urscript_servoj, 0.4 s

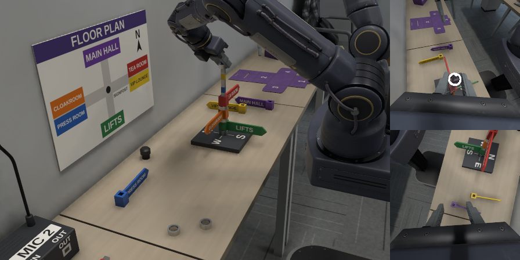R joints 9 23 -20 92 6 73 42, 410 -342 979, -13 36 -92, 94 33 0, 52. L joints 5 48 35 82 1 61 93, 473 -51 1019, -25 -66 -71, -94 35 0, 28. Torso joints 517. Base. Camera 17 1063 1381, 41 -80 -44, -90 -44 -4
servoj([0.1529, 0.4009, -0.3513, 1.6059, 0.0992, 1.2790, 0.7338]) # right
rq_move(134) # right
servoj([0.0922, 0.8364, 0.6139, 1.4356, 0.0201, 1.0716, 1.6234]) # left
rq_move(189) # left
set_torso([0.517])
set_base([0.000, 0.000, 0.0000])

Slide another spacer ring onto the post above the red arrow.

servoj([0.1390, 0.9670, 0.5863, 1.4883, -0.0360, 0.9297, 1.5455]) # left
rq_move(254) # left
set_base([0.000, 0.000, -0.0003])
